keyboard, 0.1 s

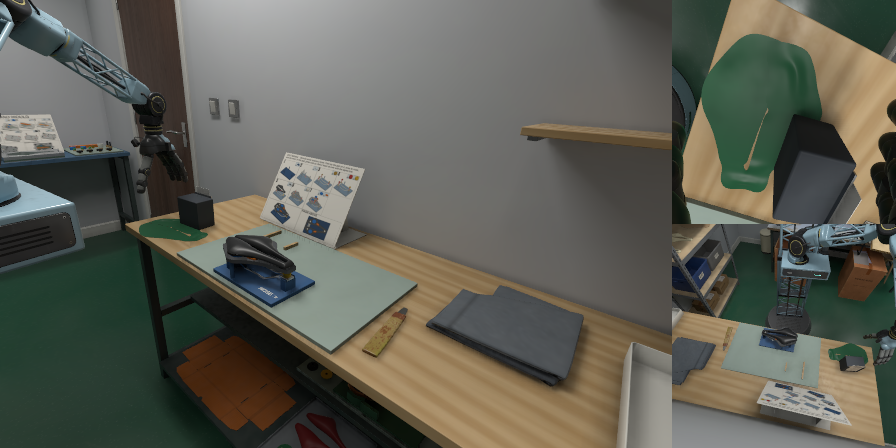R -644 343 1271, 1 100 1, 32 -2 95, 152, tips 0 -93 176, 30 90 178, 0 91 178, -30 90 178. Base. Camera 514, 1 36 93, 100 -4 0

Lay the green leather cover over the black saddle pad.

> d3 r4 e4
